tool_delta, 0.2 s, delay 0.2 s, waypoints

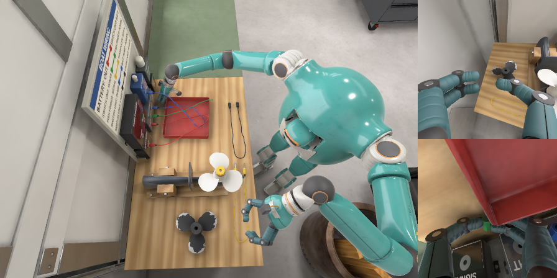R -276 1061 716, -38 92 -2, -29 -14 -95, 9, tips 0 -14 129, 12 11 129, -12 12 130. L 99 707 26, -69 63 -34, -24 25 94, 25, tips 0 22 129, 12 -21 130, -12 -21 130. Base. Camera 1063, -1 92 40, 100 1 0

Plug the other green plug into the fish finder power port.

R494502483500500500491t500519486i500486491m500481489 L500500499500500500501t500500500i500500500m500500500 B499500500
